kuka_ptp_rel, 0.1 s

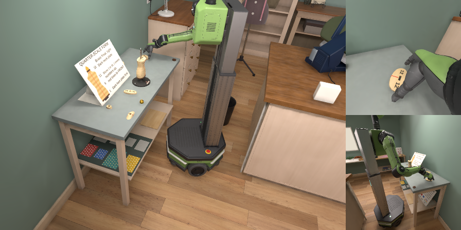R joints -17 40 101 -50 100, 440 -429 810, 45 18 -88, 40 -91 2, 70, tips 15 -12 123, 15 103 125, 6 43 74, -10 40 66. Torso joints 752. Base. Camera 412 1580 1811, -9 -77 -64, -100 7 6

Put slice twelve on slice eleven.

PTP_REL {A1 0.93, A2 -0.94, A3 -1.04, A4 -0.02, A5 -0.94}
GRIP(69.5)
